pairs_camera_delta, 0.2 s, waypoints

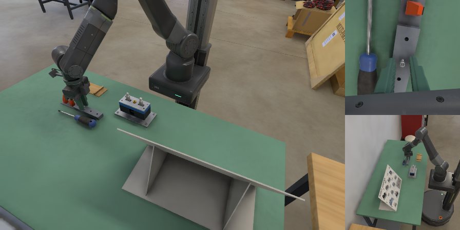R -393 -43 807, -7 70 71, 18 -69 70, 20. Base. Camera 612, 7 -70 -71

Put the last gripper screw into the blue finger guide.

grip=-20 | base forward=+0 left=+0 turn_left=+0.0
